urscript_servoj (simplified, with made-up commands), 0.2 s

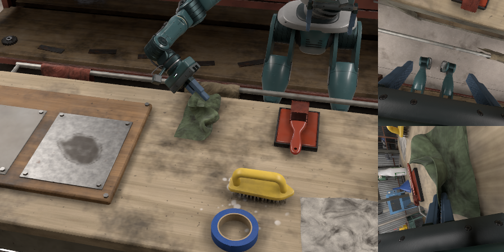R joints 54 44 -31 55 105 -79 5, 615 -316 896, 34 77 -54, 0 -57 -82, 3. L joints 112 18 -86 92 -68 99 -104, 416 25 1057, 0 0 -100, 0 -100 0, 110. Torso joints 318. Camera 1872 -55 1902, -73 -18 -66, -22 98 -2
right: servoj([0.9470, 0.7623, -0.5424, 0.9679, 1.8310, -1.3823, 0.0821])
right: rq_move(247)
left: servoj([1.9613, 0.3159, -1.5073, 1.6019, -1.1900, 1.7364, -1.8091])
left: rq_move(0)
set_torso([0.318])

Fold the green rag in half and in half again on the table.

right: servoj([0.9872, 0.7534, -0.5743, 0.9287, 1.8097, -1.4468, 0.0675])
right: rq_move(255)
